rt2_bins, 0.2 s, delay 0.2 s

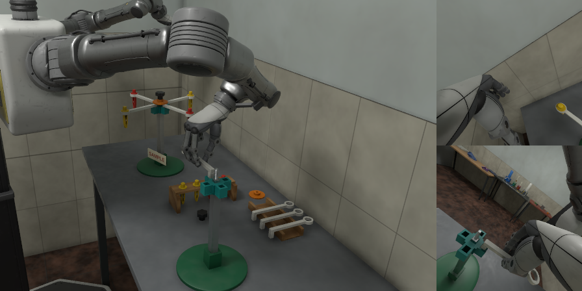R 332 -432 280, -9 -2 -100, -99 11 9, 7, tips 17 39 134, 25 61 135, 6 61 135, -12 47 60. L 658 230 432, 0 0 -100, -100 0 0, 104, tips 9 10 133, 25 -112 135, 7 -113 135, -11 -113 131. Base. Camera -199 -1176 705, 57 72 -39, 80 -60 5

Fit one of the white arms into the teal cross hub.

0 127 128 125 131 118 131 255 128 128 128 128 128 128 128 128 128 128 128 128 128 128 128 128 128 128 0 128 128 128 128 128 128 128 128 128 128 128 128 128 128 128
